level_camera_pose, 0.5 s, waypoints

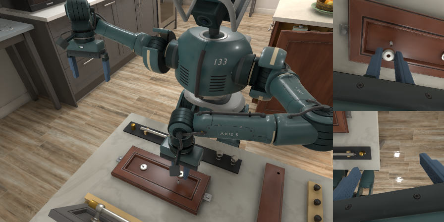R -268 389 650, -3 99 -13, -97 1 24, 110. L 31 572 379, 1 100 0, -89 1 45, 23. Base. Camera 627, -1 65 76, 100 2 0
R433597412497599487403501524110 L508643345501600500411501545023 B500500500

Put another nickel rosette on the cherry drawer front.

L506644343500600500411500545015
